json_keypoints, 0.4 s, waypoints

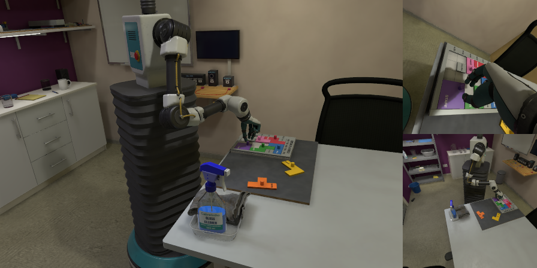R 326 -275 74, -2 -1 -100, 98 20 -2, 24, tips 15 28 125, 24 66 126, 6 67 125, -10 41 66, -22 40 58. Base. Camera -603 -1260 664, 51 77 -38, 82 -57 -5
{"arm": {"points": [328.1, -274.4, 194.3, 304.7, -279.4, 74.6, 347.5, -270.7, 73.9], "thumb": [15.0, 27.5, 124.5], "index": [24.1, 65.9, 125.7], "middle": [6.5, 66.5, 125.5], "ring": [-9.6, 40.6, 65.5], "little": [-21.8, 39.7, 58.1]}, "base": [0.0, 0.0, 0.000]}

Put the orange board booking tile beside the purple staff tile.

{"arm": {"points": [288.0, -331.8, 200.5, 265.7, -326.1, 80.6, 308.7, -338.8, 80.3], "thumb": [15.1, 26.7, 124.5], "index": [24.1, 66.3, 125.7], "middle": [6.8, 67.1, 125.5], "ring": [-9.7, 40.3, 65.5], "little": [-20.9, 38.8, 59.7]}}
